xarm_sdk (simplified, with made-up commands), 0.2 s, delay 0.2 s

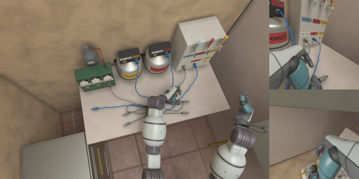R 697 -123 358, 95 19 25, 31 -61 -73, 17, tips 24 32 133, 25 85 136, 9 54 93. L 739 141 58, -8 -68 -73, -99 12 0, 17, tips 24 -32 133, 25 -85 135, 9 -54 93. Base. Camera 311 420 1243, 36 3 -93, 9 -100 0
right.set_servo_cartesian([697.2, -122.6, 358.2, -71.2, -39.5, -91.1])
right.set_gripper_position(121)
right.move_thumb(24.4, 32.0, 133.1)
right.move_index(25.4, 84.7, 135.6)
right.move_middle(8.5, 54.0, 93.2)
left.set_servo_cartesian([739.1, 141.2, 57.9, -179.7, -42.9, -97.0])
left.set_gripper_position(121)
left.move_thumb(24.1, -32.1, 133.1)
left.move_index(25.5, -84.5, 135.3)
left.move_middle(8.6, -54.5, 93.1)
base.move(0.0, 0.0, 0.0)

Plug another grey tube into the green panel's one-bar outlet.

right.set_servo_cartesian([697.0, -122.9, 358.2, -71.2, -39.5, -91.1])
right.move_index(25.2, 85.0, 135.7)
right.move_middle(8.6, 54.0, 92.4)
left.set_servo_cartesian([731.9, 102.6, 21.1, -180.0, -42.9, -84.8])
left.move_thumb(24.2, -32.1, 133.1)
left.move_index(25.0, -84.2, 135.2)
left.move_middle(8.2, -54.7, 93.4)
base.move(0.0, -0.1, 0.0)
